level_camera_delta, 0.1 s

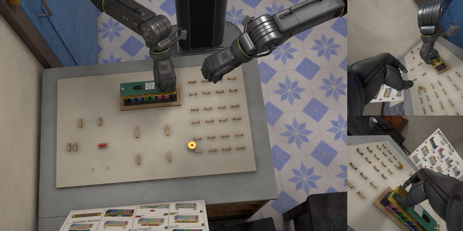R -79 1248 531, 0 100 0, 20 0 -98, 17, tips 14 19 105, 13 59 106, 6 38 58, -8 35 52, -18 33 47. L 49 1081 483, -12 98 -13, 96 15 23, 13, tips 12 -21 105, 13 -57 105, 6 -37 62, -8 -34 55, -18 -32 50. Base. Camera 1364, -5 95 32, 100 6 0

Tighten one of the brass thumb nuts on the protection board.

R501501500500500500496t486504500i513496500m500500499r500500500l500500500 L500500500500500500499t500500500i500500500m500500500r500500499l500500500 B500500500
